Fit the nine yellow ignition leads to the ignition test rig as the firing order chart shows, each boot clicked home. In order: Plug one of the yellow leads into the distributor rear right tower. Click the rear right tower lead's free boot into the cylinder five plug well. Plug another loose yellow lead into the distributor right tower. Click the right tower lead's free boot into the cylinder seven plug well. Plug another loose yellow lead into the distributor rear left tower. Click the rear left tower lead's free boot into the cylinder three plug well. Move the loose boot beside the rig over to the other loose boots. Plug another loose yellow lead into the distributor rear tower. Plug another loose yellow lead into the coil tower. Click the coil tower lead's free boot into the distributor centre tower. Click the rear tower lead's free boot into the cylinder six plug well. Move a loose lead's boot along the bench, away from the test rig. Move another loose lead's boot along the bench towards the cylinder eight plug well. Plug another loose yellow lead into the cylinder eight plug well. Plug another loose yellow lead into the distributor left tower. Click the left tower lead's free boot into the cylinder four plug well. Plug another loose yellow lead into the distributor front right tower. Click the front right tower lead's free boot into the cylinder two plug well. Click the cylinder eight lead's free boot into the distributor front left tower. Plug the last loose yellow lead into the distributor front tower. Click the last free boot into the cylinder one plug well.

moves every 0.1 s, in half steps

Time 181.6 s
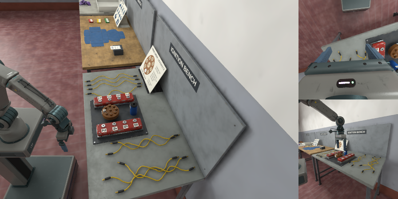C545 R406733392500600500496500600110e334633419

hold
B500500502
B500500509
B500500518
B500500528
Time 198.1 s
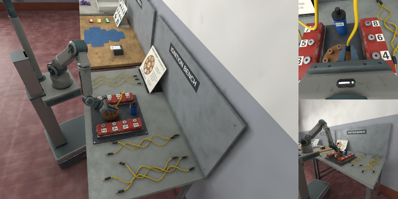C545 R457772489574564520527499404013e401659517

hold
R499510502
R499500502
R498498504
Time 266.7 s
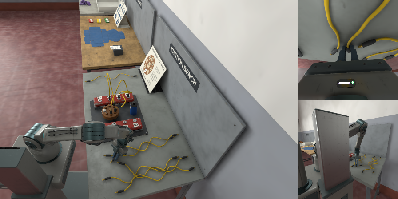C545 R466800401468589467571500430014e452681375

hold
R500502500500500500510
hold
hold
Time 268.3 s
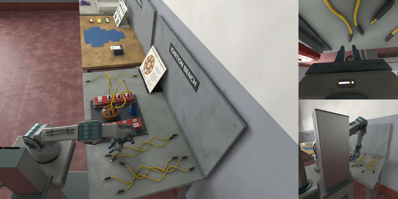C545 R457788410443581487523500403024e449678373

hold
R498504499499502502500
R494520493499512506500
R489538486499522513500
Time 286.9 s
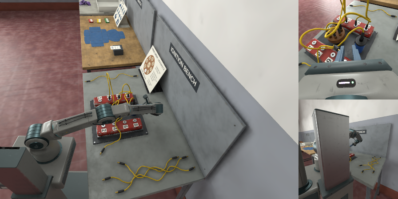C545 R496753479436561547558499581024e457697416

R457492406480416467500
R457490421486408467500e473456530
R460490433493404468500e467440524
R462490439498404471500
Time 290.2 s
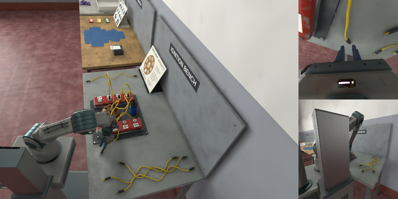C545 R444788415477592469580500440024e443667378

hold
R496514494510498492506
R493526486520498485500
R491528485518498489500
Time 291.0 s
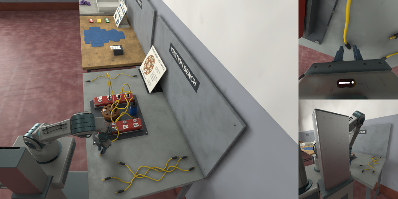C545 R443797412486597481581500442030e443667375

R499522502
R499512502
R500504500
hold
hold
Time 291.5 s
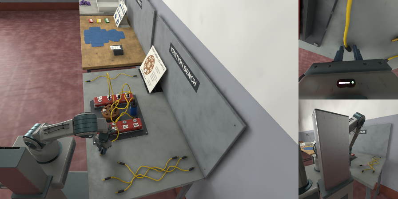C545 R443799412486597481582500442030e445669376

R500498500500500500470
hold
hold
hold
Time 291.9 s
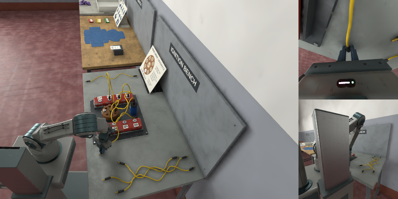C545 R443799412486597481582500442013e444669376

R500496500
R500472500e484484486
R500446500
R496432505503504499500
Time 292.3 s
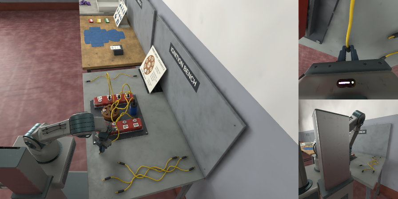C545 R443793412486597481581500442013e441665374

R493428515505512498500
R485420537510532492500
R475416561516554485500
R471424583516568479500
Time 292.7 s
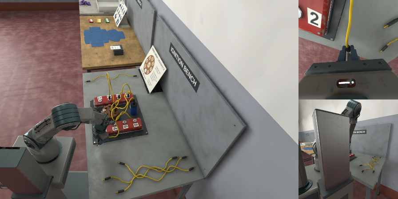C545 R440776420490599491566499425013e425650374

R474438600515574476500
R482452608515568472500
R485462610512556468500e429458597
R488472604509540467500e449476589
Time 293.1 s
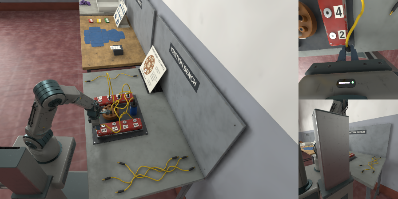C545 R435765442510599501521499402013e408638392

R493480598506526468500
R496486595505516465500
R497492598505504460500e493510583
R501496604505494454500e511522586
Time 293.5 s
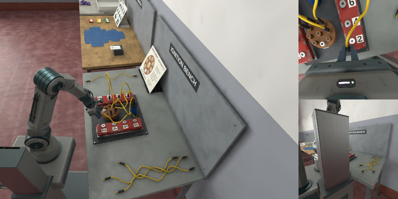C545 R434762461533594502509499400013e403637410

R512504609508484449500e524538597
R523512614511476446500e533552605
R536520600511478452500e540560595
R550524578509486465500
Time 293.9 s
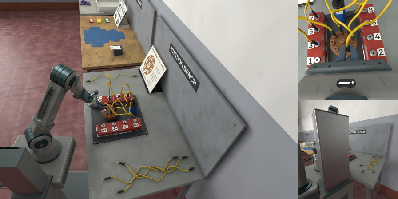C545 R439764487567573516523500403013e410648431

R555518547506492481500
R551510523
R532502506499500497500
hold
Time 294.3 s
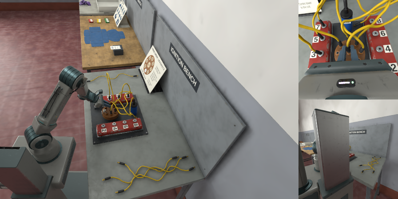C545 R449766494572566520527500404013e415654436

R503500499501500498500
hold
hold
hold
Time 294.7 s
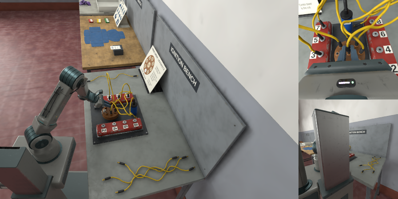C545 R449766494573566520527500404013e415654436

hold
hold
R498508499
R496516498501500498500
R498520499
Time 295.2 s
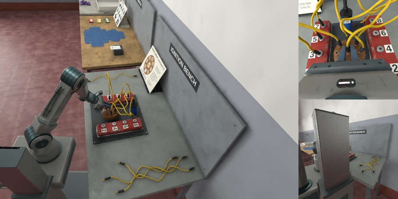C545 R449768494573565520526500404013e416655438

R498518499
R498510499
R498504499
hold
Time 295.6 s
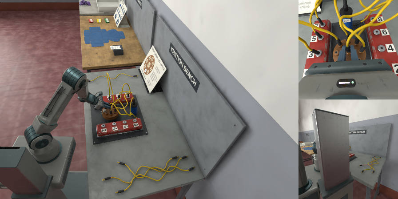C545 R449770494574565521527501404013e417657439

hold
R498514499
R498524499498500504500
R500528500498500505500e517518506
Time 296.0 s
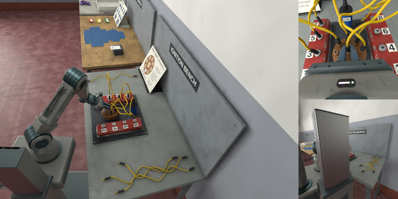C545 R449772494574565520526501404013e418658440

R500528500497500507500e518518504
R498526499498500505500
R498522499499500502500
R498522499499500502500
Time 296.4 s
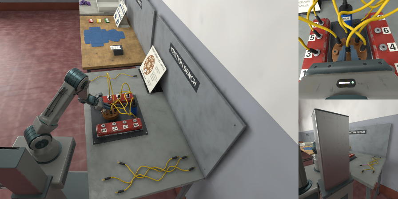C545 R449773494574564521526501404013e419660441

hold
hold
hold
R498510499
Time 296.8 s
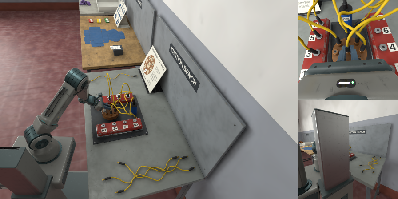C545 R449773494574563521526501403013e419660441

R498500499
R498498499
hold
hold
R498498499499500502522
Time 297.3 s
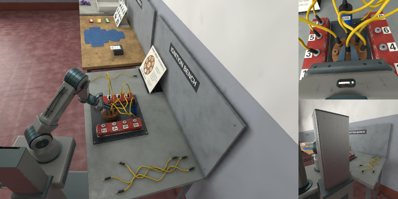C545 R449773494573565520526501404013e419659440

hold
hold
hold
R500500500
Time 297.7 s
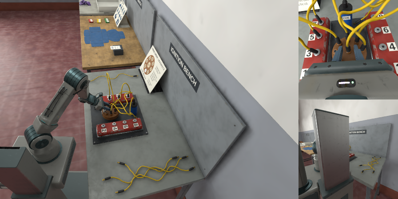C545 R449773494573566520526500404035e418659440

R486484496
R469462490
R462448483500502500500
R467446472498504504500
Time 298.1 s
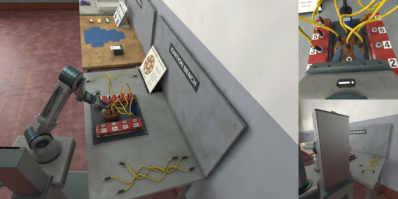C545 R444767493573566520526501404035e413652437

R489450447497514512500e464446440
R518454418496524518500e466444421
R541462400496532524500e468450415
R555472398496536529500e476462419
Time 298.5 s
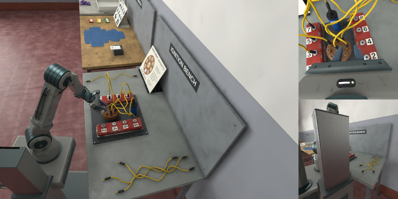C545 R444757479568573510514501401035e405641421

R567480401499538530500
R573486403501538531500
R580488407503542532500
R585488414507546534500
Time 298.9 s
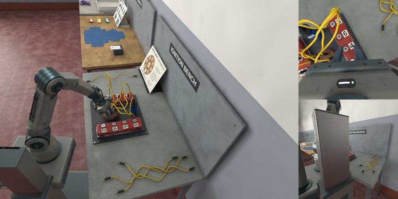C545 R458753457550587493485500401035e404637407

R595492427511550538500e567524445
R603494442517556541500e591540445
R610500471522562539500e607560458
R610506508527566537500
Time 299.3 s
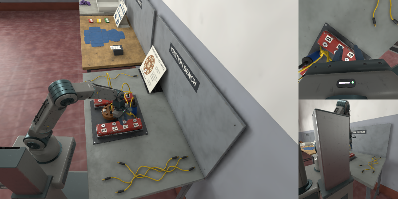C545 R479751443519598489447500415035e422646397

R597514548528566530500
R581518578525562522500
R557522601520554514500
R537526611518550508500
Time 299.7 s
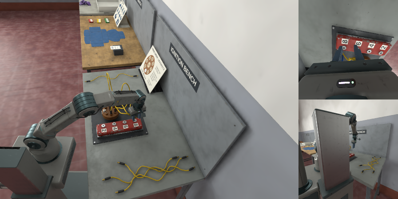C545 R500754458495600507412499453035e441663401

R518532616515546505500
R504536616514540502500
R490546610513534501500
R482558597509530500500
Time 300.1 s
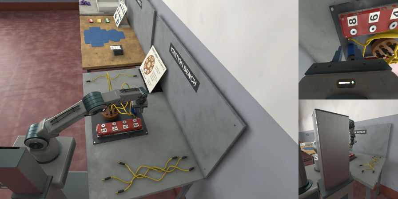C545 R503761479495598518402499479035e446673414

R485564568505520498500e509534539
R491566535503510499500
R495562511
R496556505
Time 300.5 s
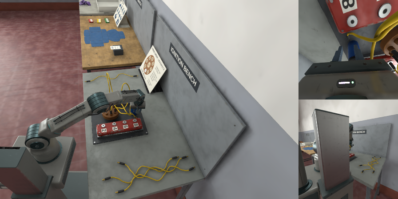C545 R500777491497598522400499492035e449681421

R497536503501500498500
hold
hold
hold
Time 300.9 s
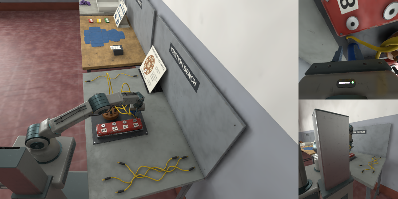C545 R500782491498597522400500492035e449683421

R519508502
R535518505
R524532504
R504538502
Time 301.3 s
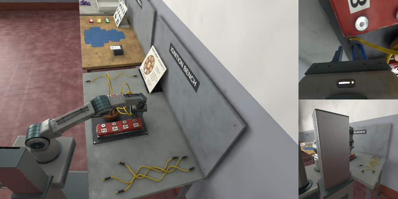C545 R505785492498597522400499492035e452689423

R483534499
R475528497
R481524498
R490522498
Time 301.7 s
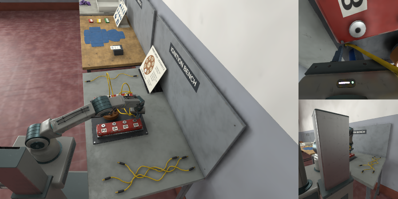C545 R501791492498597522400500492035e452689423

R496516498
hold
hold
hold
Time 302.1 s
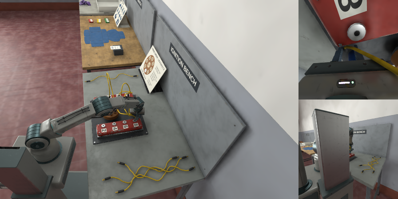C545 R500794492498597522400500492035e452690424

R506500505
R513502510
hold
R503500503
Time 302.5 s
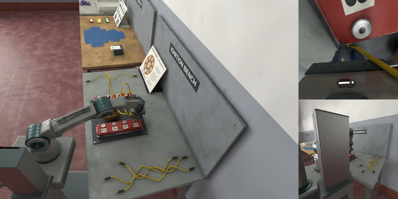C545 R502794493498597522400500492035e452692425

hold
hold
R500500500500500500464
hold
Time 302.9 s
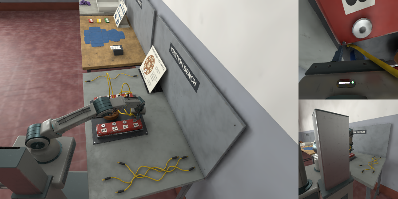C545 R502794493498597522400500492031e452692425

hold
hold
R500496500
R501472498
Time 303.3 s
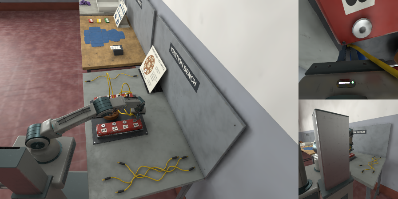C545 R502794493498597522400500492013e452692425

R503448497
R504432495
R508432493498504499500
R515430481494516499500
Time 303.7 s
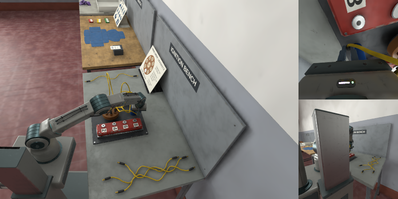C545 R503783492499597522400500493013e450685423

R524428467488530501500
R532432449480548504500
R534442434475564506500
R523466431474576510500e489492515
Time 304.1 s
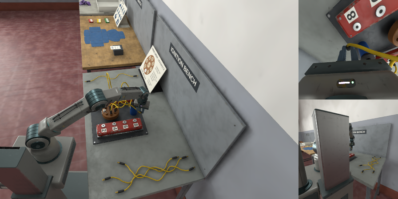C545 R510767481502600509404499528013e445677424

R506488433475586513500e496504514
R499500434475590517500e503516512
R496500437479590521500
R492502439484590526500
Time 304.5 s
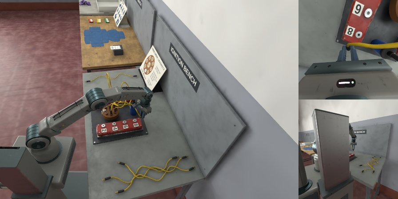C545 R510765467490599494442499581013e446680426

R485502445487588529500
R467504465491588533500
R447506487497588536500
R434508496503586537500
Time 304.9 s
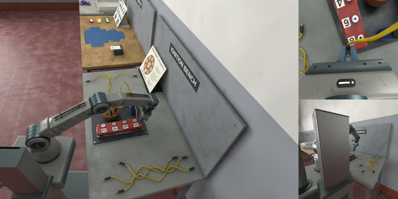C545 R503766459465593503506499600013e449683422

R431506502509586537500
R431506502515586535500
R432506504519582531500e486446425
R438506516519566522500e483452442
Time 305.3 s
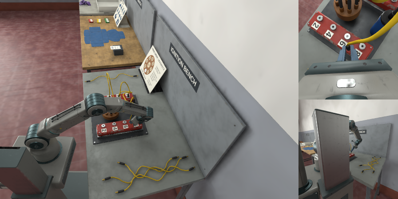C545 R488768460455580538564500577013e447673409

R446506526514544513500e482464468
R455506537506522505500
R466504535
R481502522
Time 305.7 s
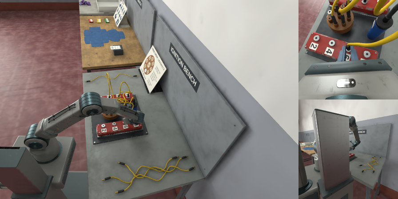C545 R479769467460575552579499561013e444667406

R494502508502500501500
hold
hold
hold
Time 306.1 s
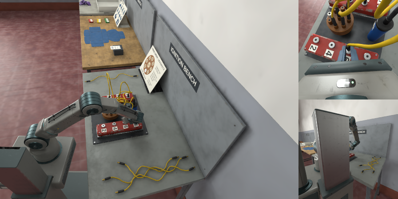C545 R478769468459574553579499561013e444668406

R497514501498500499500
R498528499
R498530499
R500522500
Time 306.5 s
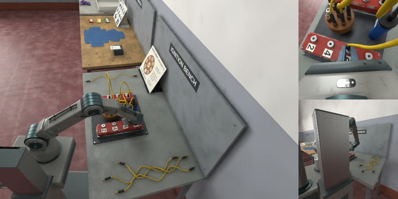C545 R478774468460575553579499561013e445670407

R498512499
hold
hold
R498516499
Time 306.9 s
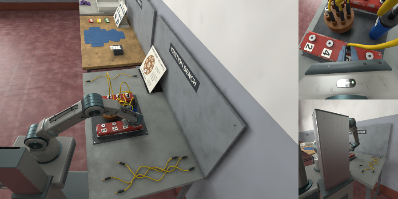C545 R478775468460575553579499561013e446670407

R498526499496500498500
R497528501493500497500
R497528501491500496500
R498524499497500501500
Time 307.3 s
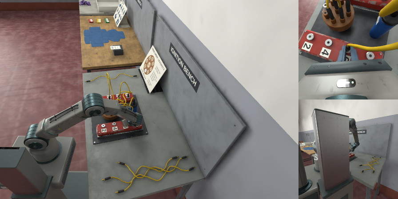C545 R478777468461576552579499561013e446671408

R499526497505500504500
R498526499501500503500
R498524499493500497500
hold
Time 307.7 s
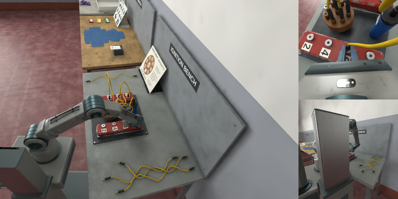C545 R478778468459574554579499561013e448673407

hold
R496510498
R496500498496498498500
R496496498
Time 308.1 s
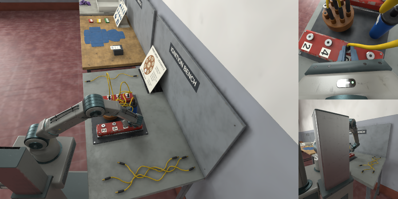C545 R478778468460575553579499561013e447672407

hold
hold
R498496499499500502511
hold
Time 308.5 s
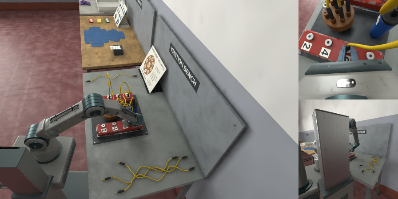C545 R478777468460575552579499561023e446672408

R498498499
hold
R505488494
R515464481
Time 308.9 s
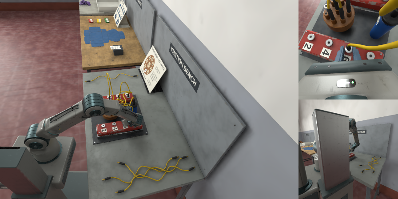C545 R478776467460575552579500561024e446671408

R523446469498502499500
R522442462496508498500
R520440447488524492500
R517438424475550487500
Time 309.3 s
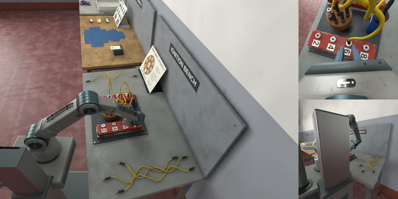C545 R483764459466579552584500554024e440662404

R509440412464570483500e395400490
R503452411454580486500e388412509
R500466414450584495500
R497476420451586502500
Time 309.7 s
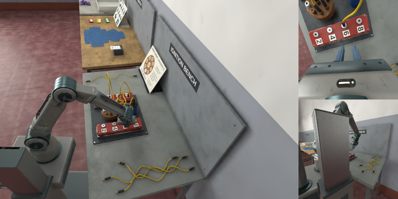C545 R484754439500594534600500499024e417644405

R496488421450586508500
R494500422451584517500
R494514422455584526500
R494528422459586532500
